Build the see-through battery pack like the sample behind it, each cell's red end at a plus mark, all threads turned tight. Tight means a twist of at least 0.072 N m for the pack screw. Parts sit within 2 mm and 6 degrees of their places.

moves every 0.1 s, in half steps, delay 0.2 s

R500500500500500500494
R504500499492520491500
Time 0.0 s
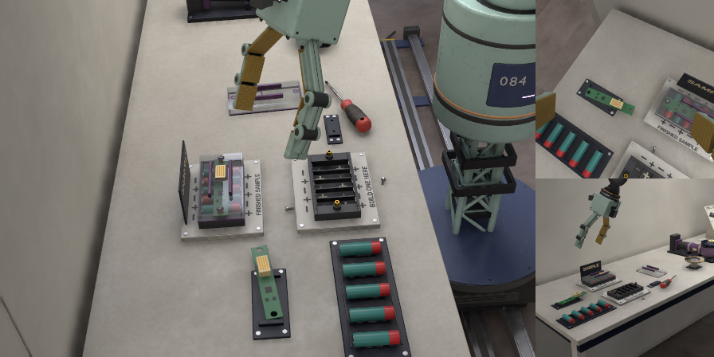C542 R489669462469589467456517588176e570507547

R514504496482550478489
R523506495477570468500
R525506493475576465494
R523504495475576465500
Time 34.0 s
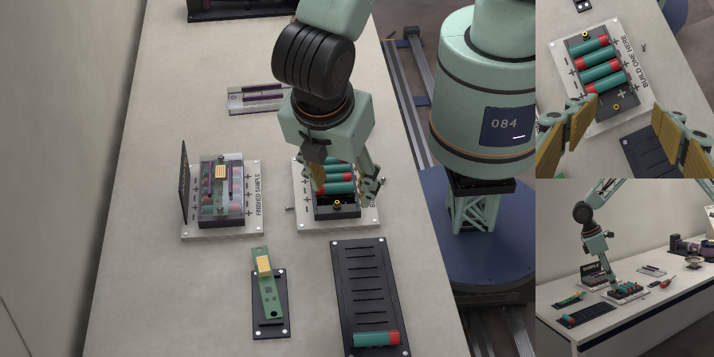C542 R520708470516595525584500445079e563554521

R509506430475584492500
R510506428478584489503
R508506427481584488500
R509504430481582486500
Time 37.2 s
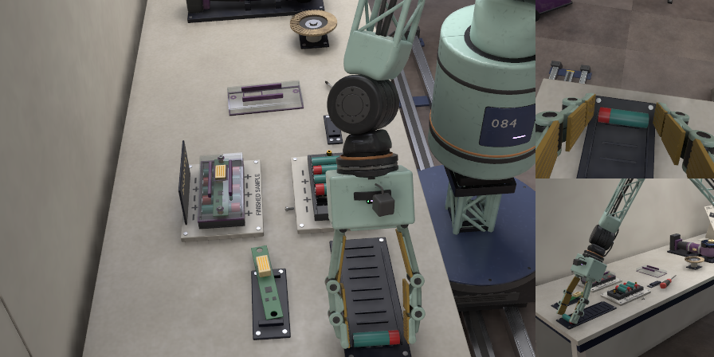C542 R528723408503582443400500496075e564558514

R500500500500500500490
R500500500500500500490
R500500500500500500490
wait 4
R498472512
R495446530
R490446572502500501500
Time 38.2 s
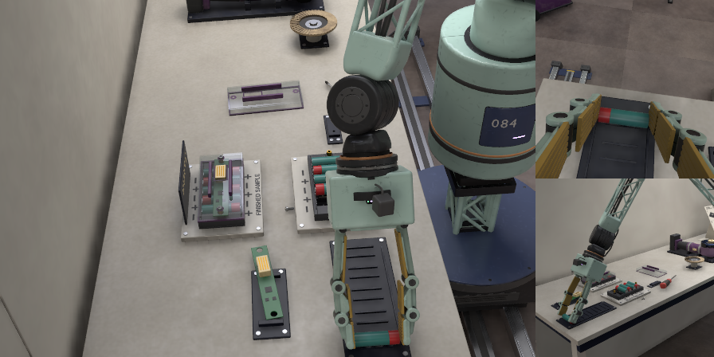C542 R528722408503582443400500496069e565557515

R484472604506500500500
R483486622
R483492629507500498500
R483496629509498499500
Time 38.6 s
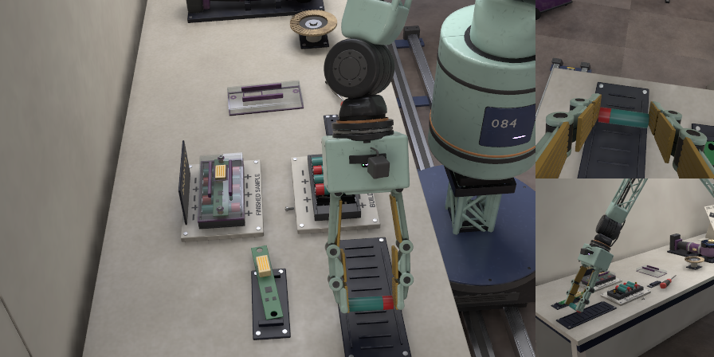C542 R525713424502582443400499496069e566547530

R483496627511498499500
R483496627
R483496627509500499500
R484498625509500499500
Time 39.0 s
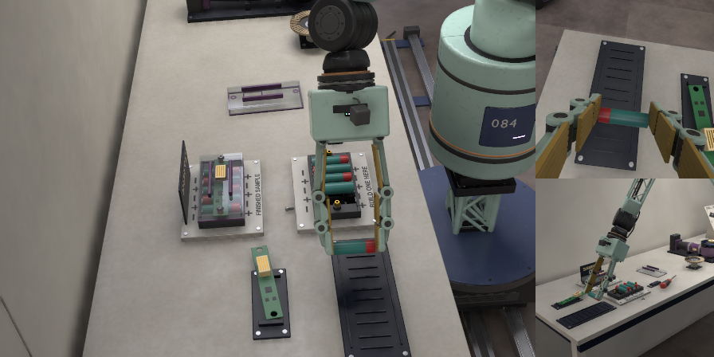C542 R521711451502584445400500496069e564540545

R485504615511500499500
R490516585
R495524551
R498522520
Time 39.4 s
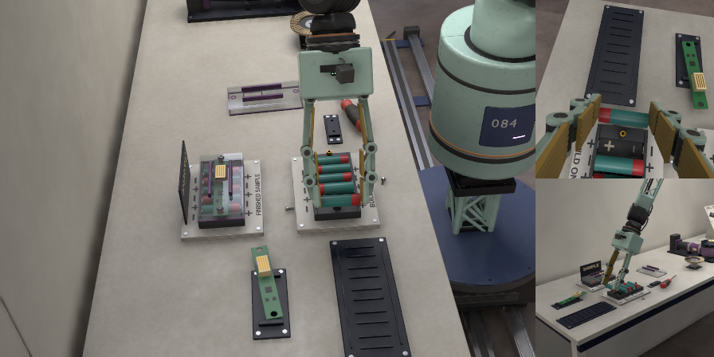C542 R518710476502585448400500496069e563536557

hold
hold
R500500500
R499502502
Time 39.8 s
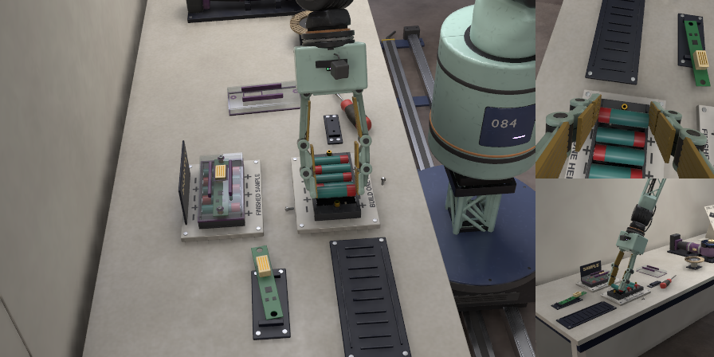C542 R518713480502586450400500496069e561537557

R499510502
R499520502
R499524502
R500518500500498500510
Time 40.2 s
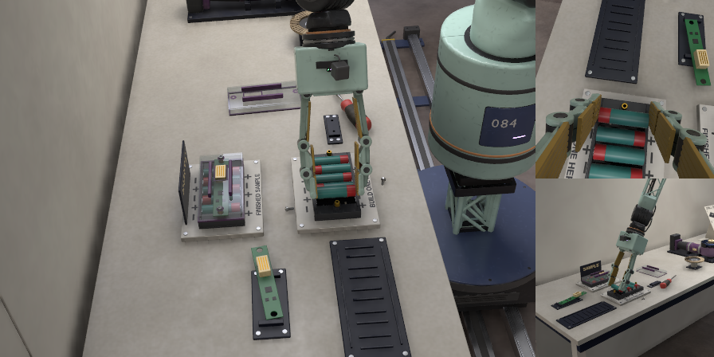C542 R517715480502587450400500496069e560538556

R500510500
hold
hold
hold
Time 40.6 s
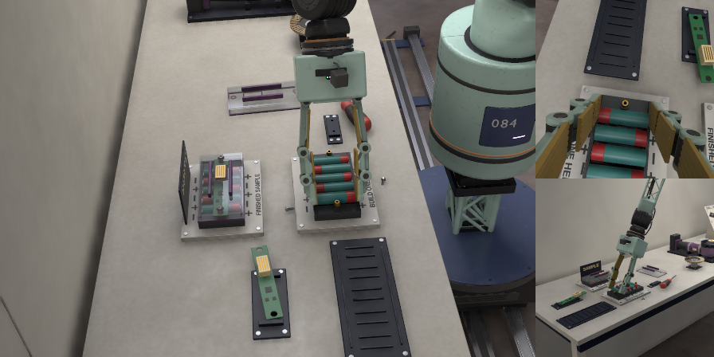C542 R517718480503586450400500495073e558539554

hold
hold
hold
R500476500503500499500
R501456503504500495490
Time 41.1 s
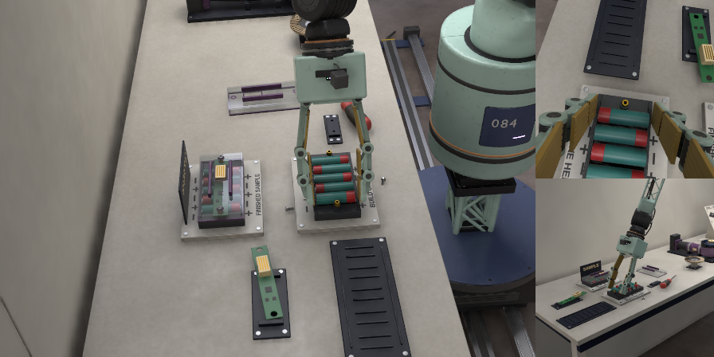C542 R517718480503587450400500495079e558540554

R503460505509500492500
R499486504514500488500
R499498502521498488483
R499498504524496491500
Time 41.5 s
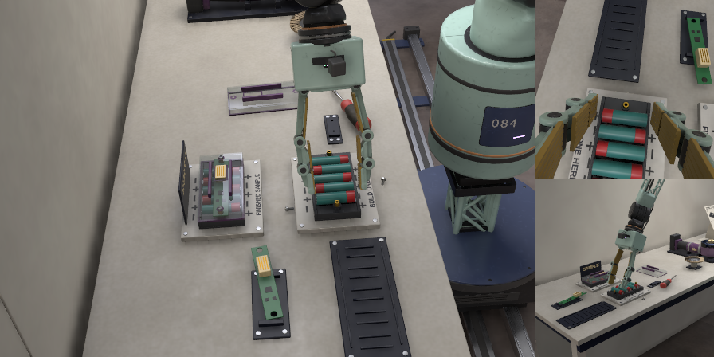C542 R518711481507589455400506496070e562537557

R500496506526496496491
R500498506529498501500
R501500504532498506500
R499502504534498511493
